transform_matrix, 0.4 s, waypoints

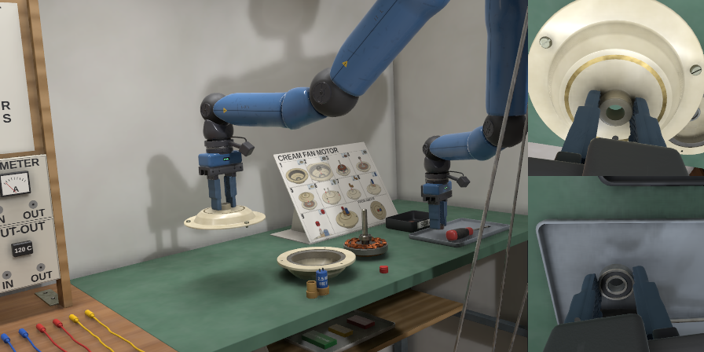R 308 -441 42, 0 0 -100, -17 -99 0, 34. L 654 150 200, 0 0 -100, -33 -95 0, 32. Base. Camera -133 1207 438, 53 -84 -14, -85 -53 -6
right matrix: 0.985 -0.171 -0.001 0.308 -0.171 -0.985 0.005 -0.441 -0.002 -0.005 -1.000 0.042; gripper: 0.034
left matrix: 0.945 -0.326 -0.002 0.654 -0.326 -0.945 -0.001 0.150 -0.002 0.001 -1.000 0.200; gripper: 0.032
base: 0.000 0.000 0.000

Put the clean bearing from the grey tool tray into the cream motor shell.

right matrix: 0.976 -0.217 -0.001 0.336 -0.217 -0.976 -0.001 -0.295 -0.001 0.001 -1.000 0.082; gripper: 0.024
left matrix: 0.945 -0.326 0.001 0.653 -0.326 -0.945 -0.002 0.150 0.001 0.002 -1.000 0.202; gripper: 0.000
